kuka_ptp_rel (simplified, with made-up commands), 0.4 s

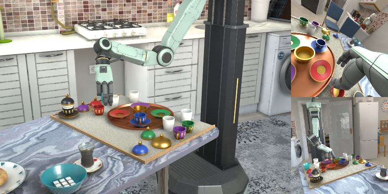R joints 5 28 82 35 -93 -61, 676 72 100, 1 1 -100, 45 89 1, 58, tips 20 18 149, 31 94 150, 8 95 150, -13 48 79. Torso joints 616. Base. Camera 1379 1518 671, -50 -80 -33, -85 53 0

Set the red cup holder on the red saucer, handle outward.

PTP_REL {A1 3.41, A2 -0.97, A3 -0.14, A4 -3.62, A5 6.85, A6 8.76}
GRIP(58.0)
